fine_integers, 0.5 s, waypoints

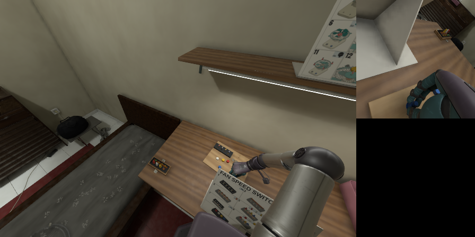R 495 31 41, 0 0 -100, -49 87 -1, 4, tips 15 37 124, 24 55 126, 7 56 125, -10 40 61, -21 40 55. Base. Camera 14 197 895, 62 38 -69, 52 -85 0
49486,3107,4079,-7881,30372,-84,391,1501,3675,12450,2412,5519,12553,666,5613,12529,-965,4016,6100,-2066,3972,5539,0,0,0

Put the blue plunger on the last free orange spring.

54597,8185,12804,-3869,31157,-128,0,1593,4412,12217,2290,5025,12381,632,5198,12346,-964,4065,5829,-2072,4016,5323,0,4,1
